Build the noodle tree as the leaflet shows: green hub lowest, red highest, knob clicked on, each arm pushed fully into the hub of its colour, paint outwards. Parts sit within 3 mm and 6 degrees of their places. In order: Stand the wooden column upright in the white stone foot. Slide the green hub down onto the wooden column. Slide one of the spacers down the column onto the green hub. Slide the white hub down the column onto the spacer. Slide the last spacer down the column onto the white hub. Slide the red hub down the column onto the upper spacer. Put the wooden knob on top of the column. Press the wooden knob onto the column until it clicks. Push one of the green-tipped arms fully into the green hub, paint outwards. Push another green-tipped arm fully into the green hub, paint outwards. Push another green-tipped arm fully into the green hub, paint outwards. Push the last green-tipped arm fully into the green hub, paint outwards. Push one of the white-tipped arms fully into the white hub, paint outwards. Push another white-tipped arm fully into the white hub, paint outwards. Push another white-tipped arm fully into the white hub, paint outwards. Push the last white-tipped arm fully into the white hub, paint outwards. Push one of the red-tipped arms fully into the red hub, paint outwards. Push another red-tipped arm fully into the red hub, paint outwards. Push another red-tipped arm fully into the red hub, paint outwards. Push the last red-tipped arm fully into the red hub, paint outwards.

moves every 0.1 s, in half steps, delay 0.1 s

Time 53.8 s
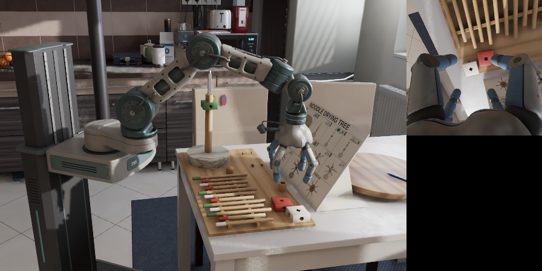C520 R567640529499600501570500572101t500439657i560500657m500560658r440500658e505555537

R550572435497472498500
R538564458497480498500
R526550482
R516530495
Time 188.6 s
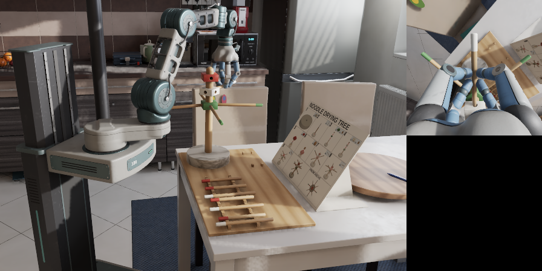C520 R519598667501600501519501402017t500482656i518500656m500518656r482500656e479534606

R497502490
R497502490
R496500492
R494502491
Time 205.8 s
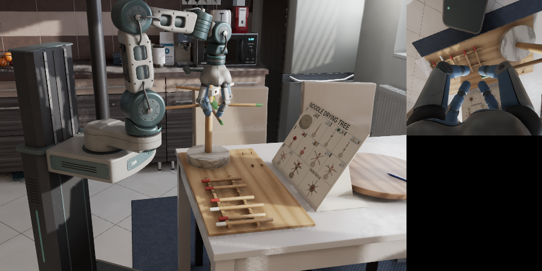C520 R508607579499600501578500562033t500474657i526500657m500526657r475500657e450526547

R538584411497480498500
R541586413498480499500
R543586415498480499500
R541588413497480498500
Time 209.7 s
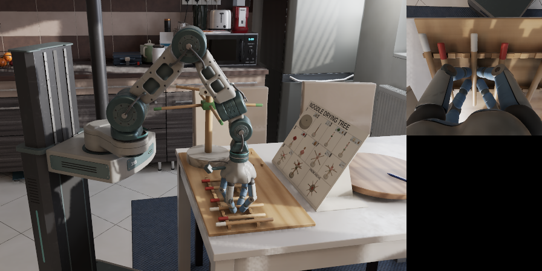C520 R525669539500600500556500583020t500481657i520500658m500520658r480500658e490544539

Rt500510495i484500492m500484492r516500492
Rt500506497i489500495m500490495r511500495
R503500500m500491496r510500496
R503490500
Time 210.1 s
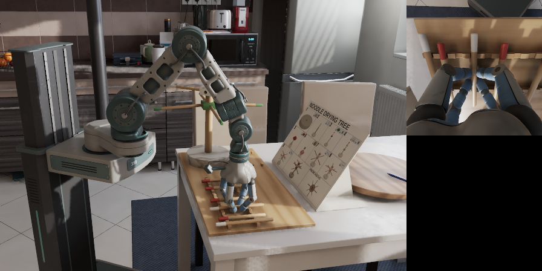C520 R525668539500600500556500583018t500482656i518500657m500518657r482500657e490544539

R504474501500498500500t500506498i490500495
R504458505500494500500
R505446516502486501500
R510442537502470501500i489500495m500490495r511500495
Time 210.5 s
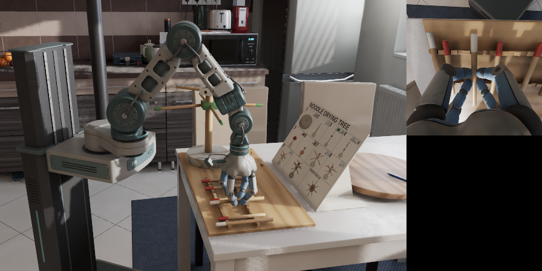C520 R525660541500600500552500586018t500482657i518500657m500519657r482500657e485539539

R516438559500452500500t500507497i488500494m500488495r512500494
R520436581499434502500t500508496i486500493m500487494r514500493
R522434595499424502500m500486493r515500492
R524432599500420500500t500509496
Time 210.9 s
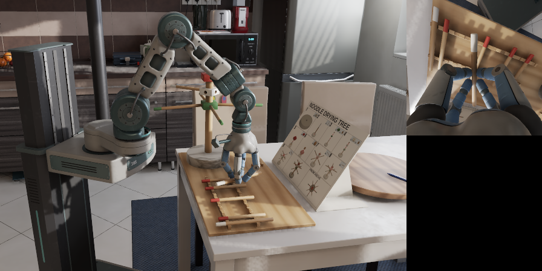C520 R528645556500600500510500600017t500482657i518500657m500518657r482500657e479534547

R522430598500420500500t500508496
R522428598500420503500r514500493
R523430601500418503500
R522430603500416500500
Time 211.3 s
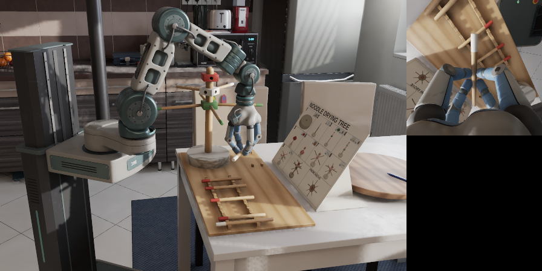C520 R532629577500600500452500588017t500482657i518500657m500518657r482500657e476531555

R517430602500416500500
R513430601500416500500
R512432603499416502500
R512432603499414502500
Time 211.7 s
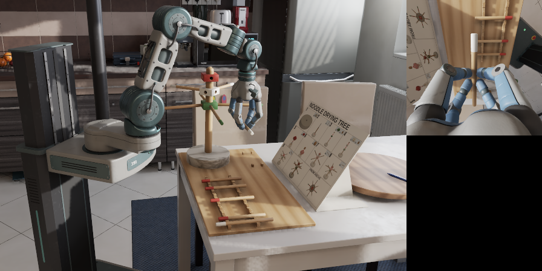C520 R535614599500600500410501543017t500482657i518500657m500518657r482500657e477531564

R510434599502418501500
R505442588502428501500
R498454573500442500500
R487470562500462500500
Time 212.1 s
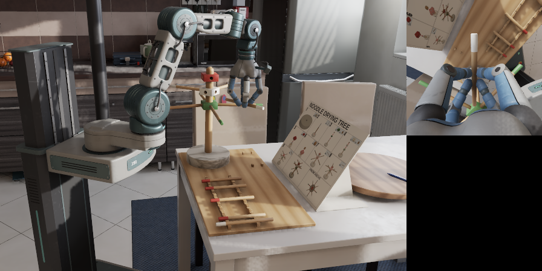C520 R535601617500600500400500491017t500482656i518500657m500518657r482500657e481532573

R477486548500478500500
R479496529t500505498i489500495m500490495r510500495
R485500514502498501500i490500495
R495502506
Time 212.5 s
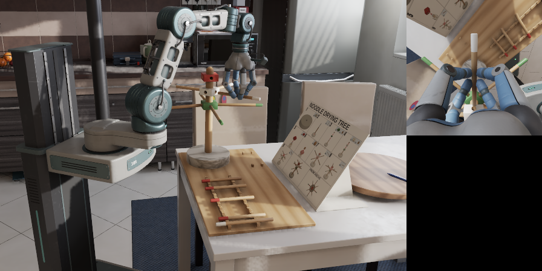C520 R530598625500600500402500481017t500482657i518500657m500518657r482500657e479532576

Rr510500495
hold
hold
hold
hold
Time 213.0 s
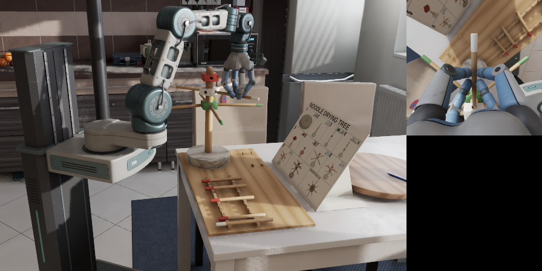C520 R530598625500600500402500481017t500482657i518500657m500518657r482500657e479532576

R504502505500496500500
R501500508
hold
R499502504
R496502505
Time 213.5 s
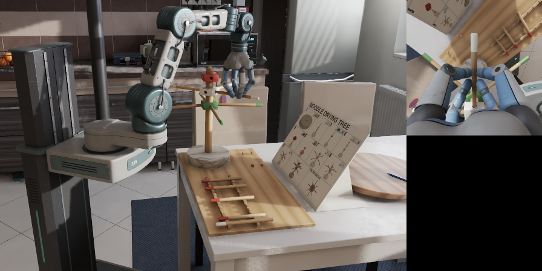C520 R530598626500600500402500480017t500482657i518500657m500518657r482500657e479532577

R494502508
R492502507
R492504507
R492502507
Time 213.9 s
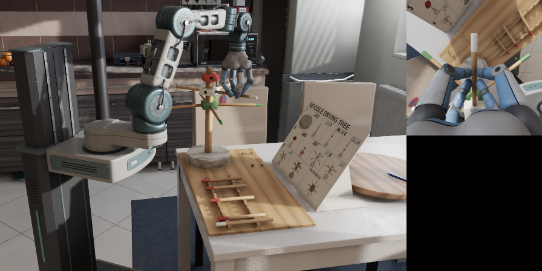C520 R528598627500600500402500480017t500482657i518500657m500518657r482500657e478532577

R494502508
R494502508499498502500
R492504507
R492502507500500500500
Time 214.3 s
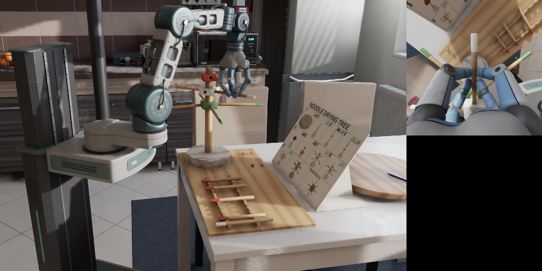C520 R526598629500600500402500479018t500482657i518500657m500518657r482500657e477531577

R494502505
hold
hold
hold
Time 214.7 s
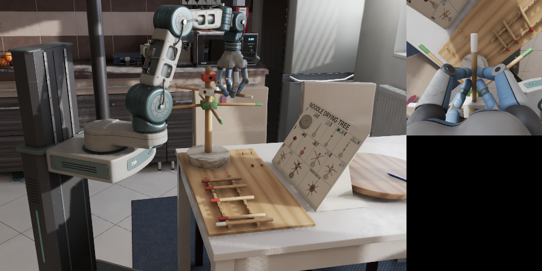C520 R524598629500600500402500479017t500482657i518500657m500518657r482500657e477531577

Rt500504498i491500495m500492496r508500496
Rt500502499i496500498m500497498r504500498
Rt500499500i501500500m500501500r499500500
Rt500497500i503500500m500503500r497500500
Rt500495500i505500500m500504500r495500500
Rt500494500i506500500m500506500r494500500
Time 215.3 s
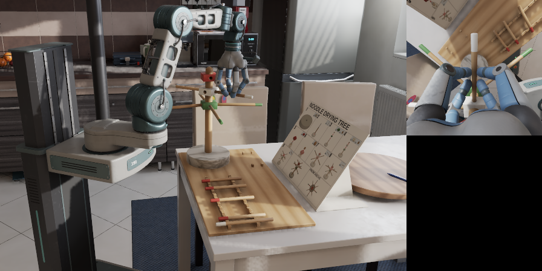C520 R524598629500600500402500479024t500478657i522500657m500521657r479500657e477531577

Rr495500500
Rr497500500
Ri501500500
R503492500
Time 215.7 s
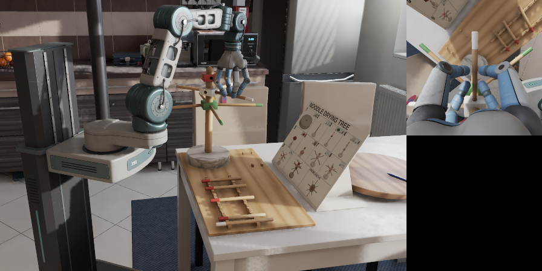C520 R524598629500600500402500479033t500474657i526500657m500526657r474500657e477531577

R503478500
R504466495500502500500
R502462487500508500500
R503476465500520503500
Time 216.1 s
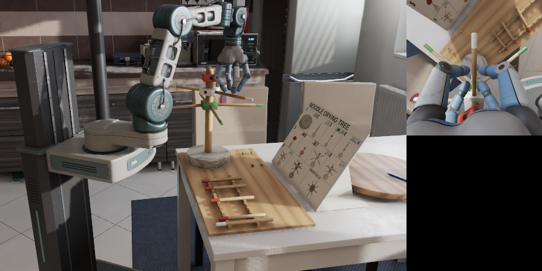C520 R524591628501600500402501482033t500474657i526500657m500526657r474500657e476530576

R505494442500534503500
R507518416502548501500
R506536398500560500500
R507550386500566500500
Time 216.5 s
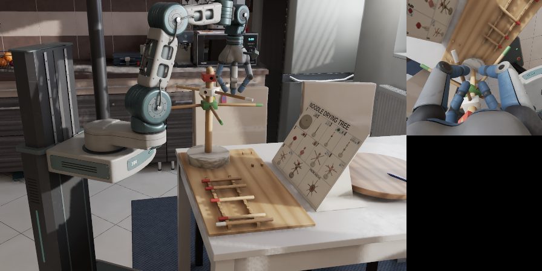C520 R525593612500600500401500515033t500474657i526500657m500526657r474500657e471528566

R509558383500570500500
R509564383499570502500
R511564384499570502500
R509566385500570500500
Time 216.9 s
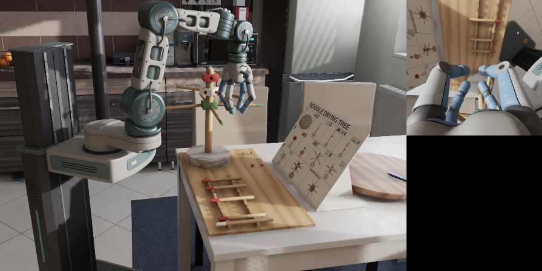C520 R526606587500600500421500562033t500474657i526500657m500526657r474500657e466527555

R509566385500570500500e468498452
R508566384498570499500e474500454
R508566384498570499500e478500462
R508568387500570500500
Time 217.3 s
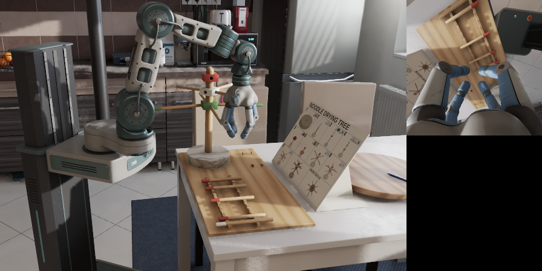C520 R527620562500600500463500593033t500474657i526500657m500526657r474500657e466528546

R509568390500568500500
R508568387500568500500
R507568386498570499500
R508568387498568499500
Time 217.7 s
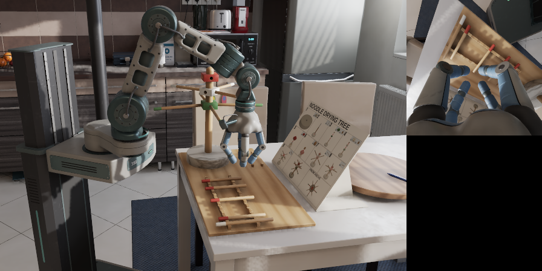C520 R528634538500600500513500599033t500474657i526500657m500526657r474500657e471531538

R507568392500566500500
R507568409500556500500
R506566430498542499500
R505556459498524499500
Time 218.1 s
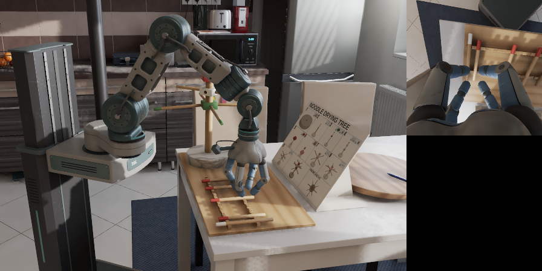C520 R529648519499600501552500585033t500474657i526500657m500526657r474500657e480537530

R505544484498510499500
R505526496
hold
hold
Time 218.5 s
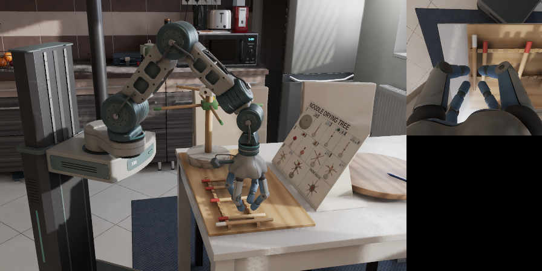C520 R529654517500600500556500583033t500474657i526500657m500526657r474500657e483540528

hold
Rt500502500i497500500m500497500r503500500
Rt500501500i496500499m500497499r503500499
Ri498500500m500499500r502500500
Rt500502500i496500499m500496499r504500499
Rt500501501i500500501m500499501r501500501
Rt500502499i497500499m500497499r503500499
R504504498t500501500i501500501m500501501r499500501
R504514498
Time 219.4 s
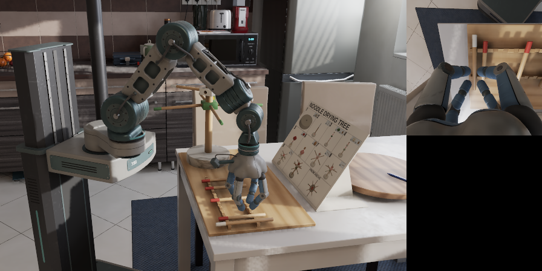C520 R529654517500600500556500583026t500477657i522500657m500522657r478500657e483540528

R503526500
R503544500i501500500
R504556501
R504554501t500499500
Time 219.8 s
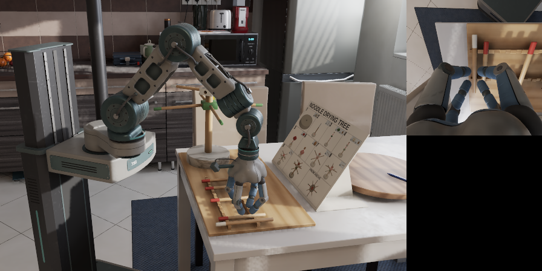C520 R529660517500600500556500583027t500477657i523500658m500523658r477500658e487544527

R503540500
R501530498
R504524498
R504516498
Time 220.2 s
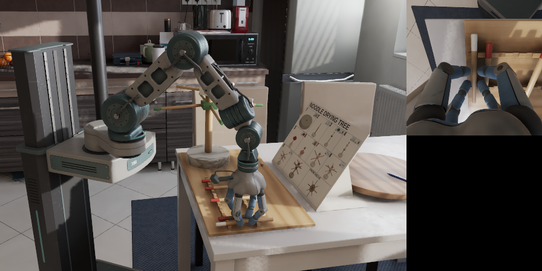C520 R529668517500600500556500583027t500476657i523500657m500523657r477500658e490547526

hold
hold
Rm500501500
hold
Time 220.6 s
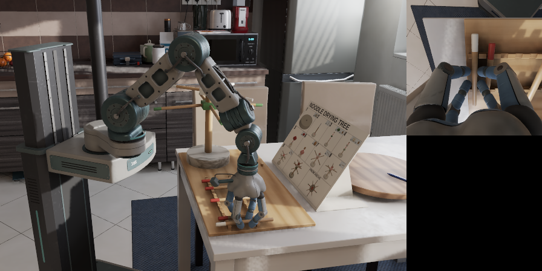C520 R529669517500600500556500583027t500476657i523500657m500523657r477500658e491547526

Rt500503500i498500500m500497500r504500499
Rt500504500i496500500m500496500r505500499
Rt500504500m500496500r505500500
Rt500505500i501500500m500501500r501500500
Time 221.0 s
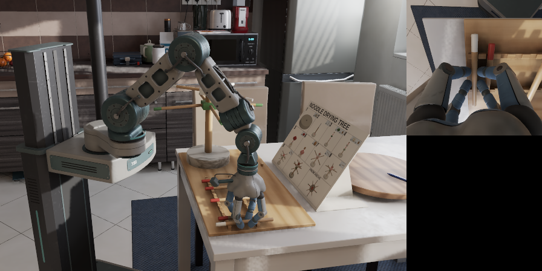C520 R529669517500600500556500583022t500479657i521500657m500521657r480500657e491547526

Rt500501499i499500499m500498499r501500499
Rt500504498i492500497m500492497r507500497
Rt500506496i486500494m500486494r513500494
Rt500509496i484500493m500484493r515500493
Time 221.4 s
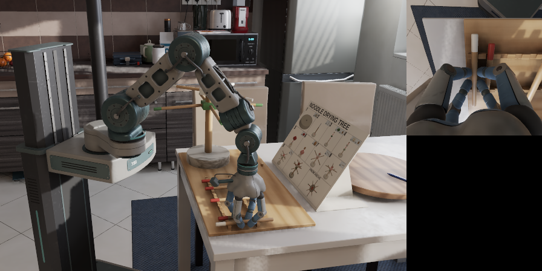C520 R529669517500600500556500583019t500481657i519500657m500519657r481500657e491548526

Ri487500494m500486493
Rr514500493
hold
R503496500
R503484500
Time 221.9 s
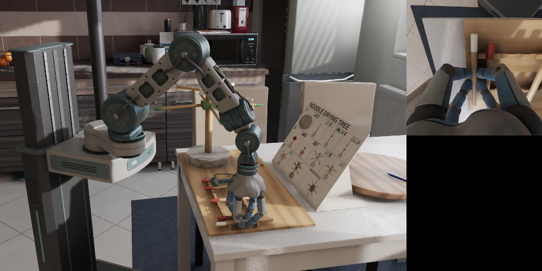C520 R529669517500600500556500583017t500482656i518500656m500518657r482500657e490547526

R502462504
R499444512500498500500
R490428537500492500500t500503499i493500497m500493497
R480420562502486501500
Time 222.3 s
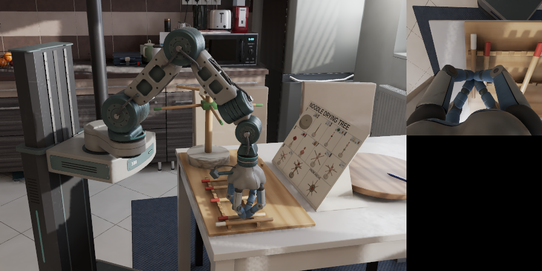C520 R528659519501600500555500584004t500488654i511500653m500511653r490500653e483540530

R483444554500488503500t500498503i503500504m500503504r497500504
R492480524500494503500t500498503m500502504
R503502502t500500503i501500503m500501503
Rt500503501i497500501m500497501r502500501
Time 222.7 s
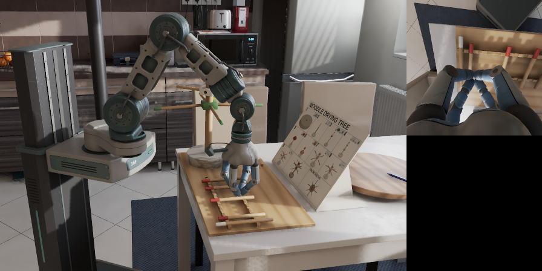C520 R525649528500600500549500587008t500486657i513500657m500513657r487500657e478535534

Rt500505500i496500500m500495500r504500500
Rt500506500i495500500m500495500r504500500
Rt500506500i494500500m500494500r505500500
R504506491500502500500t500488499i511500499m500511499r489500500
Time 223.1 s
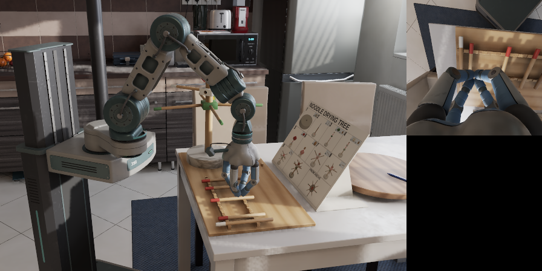C520 R525649527500600500549500587003t500489659i512500659m500512659r488500658e478535534

R510508480500504500500t500488498m500512498r489500499
R517510463500508500500i511500498
R522514449500512500500
R520518453500510500500t500498500
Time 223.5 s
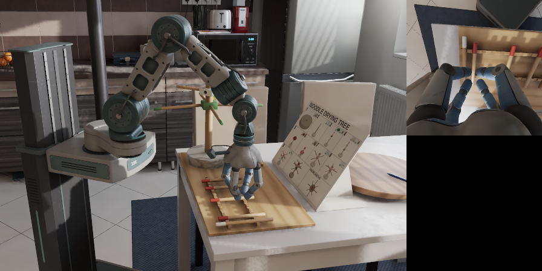C520 R527650522500600500553500585025t500478657i522500657m500522657r478500658e480537530

R511524471
R507522490498502499500
hold
R504506498
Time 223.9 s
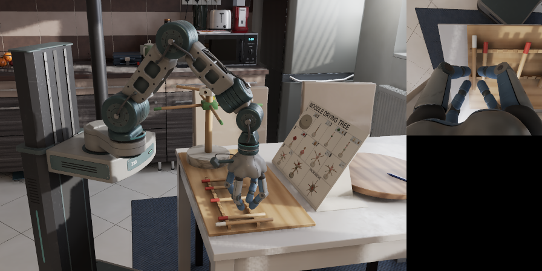C520 R529654517500600500556500583028t500476657i523500657m500523657r477500658e483540528

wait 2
R503502500
R503504500
R503514500
R504528501
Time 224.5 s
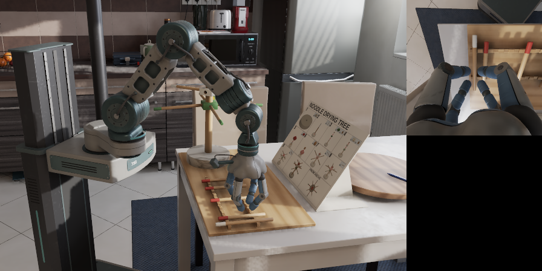C520 R529654517500600500556500583028t500476657i523500657m500523657r477500657e483540528

R504546501
R506556499
R504550498
R503538500
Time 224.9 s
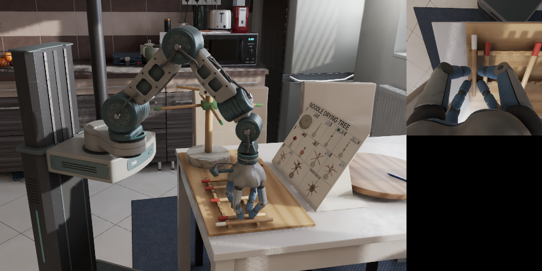C520 R529663517500600500556500583028t500476657i524500657m500523657r477500657e489545527

R502528501
R504522501
R503514500
hold
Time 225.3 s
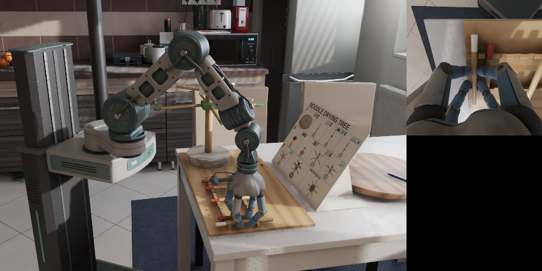C520 R529668517500600500556500583027t500476657i523500657m500523657r477500657e491547526

Ri501500501
Rm500501501
Rt500505500i497500501m500496501r505500500
Ri496500500
